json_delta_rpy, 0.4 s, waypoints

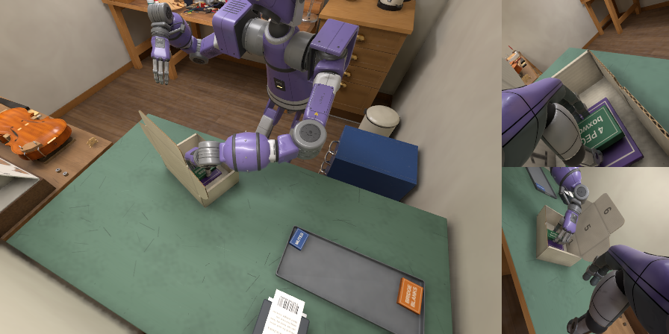R 339 -363 222, 24 -5 -97, 70 70 14, 64, tips 15 7 124, 21 87 125, 4 86 126, -12 87 122. L 513 -54 34, -1 -4 -100, 19 98 -4, 47, tips 15 -10 124, 21 -71 126, 4 -71 125, -12 -71 122. Base. Camera 842 401 747, -50 -34 -80, -57 82 0

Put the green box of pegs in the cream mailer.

{"right": {"position": {"x": 0.0, "y": -0.1, "z": 0.1}, "thumb": {"thumb_x": -0.1, "thumb_y": 0.6, "thumb_z": 0.1}, "index": {"index_x": 0.0, "index_y": -0.6, "index_z": 0.0}, "ring": {"ring_x": 0.0, "ring_y": 0.1, "ring_z": 0.0}}, "left": {"position": {"x": 0.0, "y": 0.0, "z": -7.2}, "rotation": {"roll": 0.0, "pitch": -0.1, "yaw": 0.0}, "grip": 0.34, "thumb": {"thumb_x": 0.0, "thumb_y": -16.8, "thumb_z": -1.7}, "index": {"index_x": -0.3, "index_y": 7.4, "index_z": -1.7}, "middle": {"middle_x": 0.1, "middle_y": 3.2, "middle_z": -0.8}, "ring": {"ring_x": 0.3, "ring_y": 2.3, "ring_z": -0.5}}, "base": {"forward": -0.2, "left": 0.0, "turn_left": 0.0}}
